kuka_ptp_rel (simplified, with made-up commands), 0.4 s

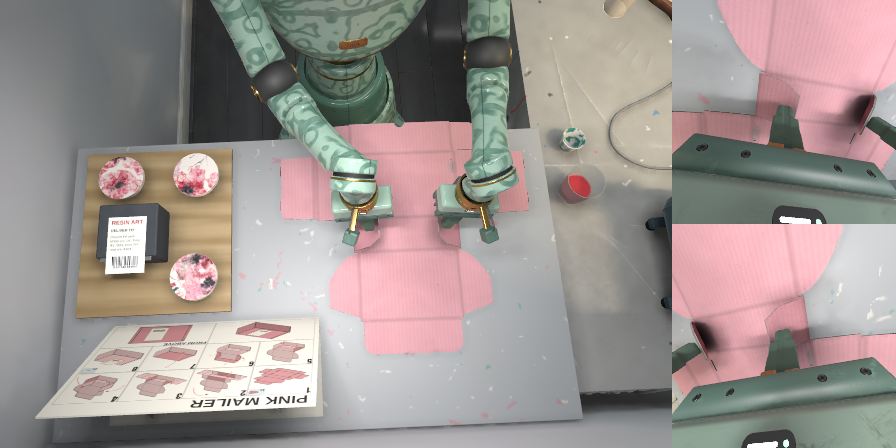R joints 34 -11 -21 84 48 -127 77, 512 -34 55, 19 14 -97, -12 -98 -16, 0. L joints 38 3 -18 82 68 -128 58, 536 125 56, 12 -19 -97, -18 -97 17, 0. Torso joints 379. Base. Camera 766 -135 1086, -25 3 -97, 18 98 -1

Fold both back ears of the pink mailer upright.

R: PTP_REL {A1 1.09, A2 -1.45, A3 5.17, A4 7.73, A5 9.68, A6 -24.06, A7 10.62}
R: GRIP(0.3)
L: PTP_REL {A1 3.34, A2 1.70, A3 3.26, A4 3.83, A5 7.61, A6 -16.43, A7 8.78}
L: GRIP(0.3)
